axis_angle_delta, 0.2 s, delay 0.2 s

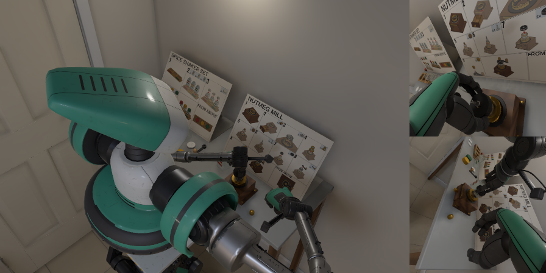R 355 -225 1035, 30 -2 -95, 32 94 8, 33, tips 15 23 124, 24 70 125, 6 71 125, -10 40 66, -22 39 59. L 422 -2 1002, 0 0 -100, -74 -68 0, 47, tips 14 -15 125, 24 -76 126, 6 -76 125, -10 -40 66, -21 -39 59. Base. Camera -302 -527 2051, 51 51 -70, 70 -71 -1

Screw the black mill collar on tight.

right position: 0.0 0.0 0.0; gripper: 3.3; thumb: 0.0 0.0 0.0; middle: 0.0 0.0 -0.1; ring: 0.0 0.0 0.0; little: 0.1 0.1 -0.1
left position: 0.0 0.1 0.0; rotation: 0.28 -0.07 -0.96 1.8; gripper: 2.9; thumb: 0.3 -2.5 -0.5; index: -0.1 1.1 -0.2; middle: 0.0 1.1 -0.3; ring: 0.0 0.0 -0.5; little: 0.0 -0.1 -0.4
base: 0.0 0.0 0.0
